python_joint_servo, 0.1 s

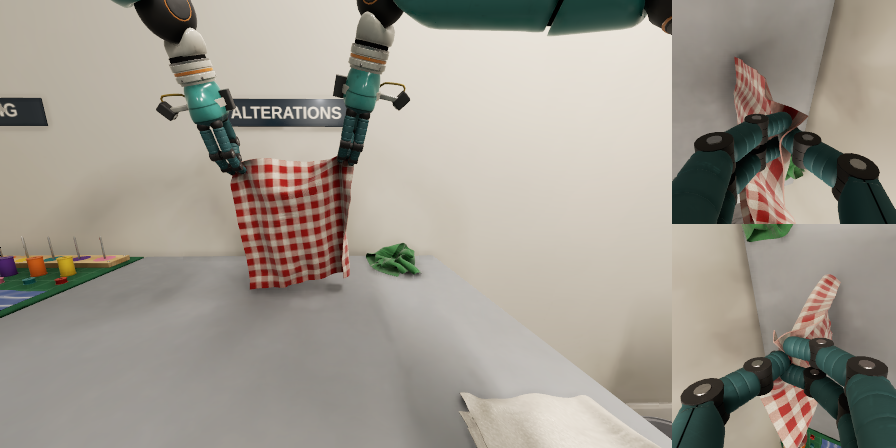R joints 110 39 -58 73 73 -83 -125, 666 -22 1064, 46 18 -87, -89 2 -46, 0, tips 0 -4 142, 12 8 145, -12 4 144. L joints 145 59 -131 82 -57 44 38, 669 204 1045, 45 -14 -88, 89 8 44, 0, tips 0 4 145, 12 -2 146, -12 -4 148. Torso joints 430. Base. Head 0 11. Camera 196 0 1020, 98 0 -20, 0 -100 0
right.servo_j([1.922, 0.682, -1.013, 1.276, 1.273, -1.455, -2.173])
right.gripper.move(0.000)
right.move_thumb(0.000, -0.004, 0.142)
right.move_index(0.012, 0.008, 0.145)
right.move_middle(-0.012, 0.004, 0.144)
left.servo_j([2.524, 1.030, -2.280, 1.424, -0.990, 0.772, 0.660])
left.gripper.move(0.000)
left.move_thumb(0.000, 0.004, 0.145)
left.move_index(0.012, -0.002, 0.146)
left.move_middle(-0.012, -0.004, 0.148)
torso.move(0.430)
base.move(0.000, 0.000, 0.000)
head.move(-0.001, 0.200)

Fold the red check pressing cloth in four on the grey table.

right.servo_j([1.931, 0.648, -1.034, 1.230, 1.247, -1.455, -2.144])
right.move_thumb(0.000, 0.014, 0.130)
right.move_index(0.012, -0.009, 0.137)
right.move_middle(-0.012, -0.009, 0.137)
left.servo_j([2.510, 1.017, -2.256, 1.390, -1.034, 0.810, 0.662])
left.move_thumb(0.000, -0.023, 0.128)
left.move_index(0.012, 0.019, 0.134)
left.move_middle(-0.012, 0.020, 0.134)
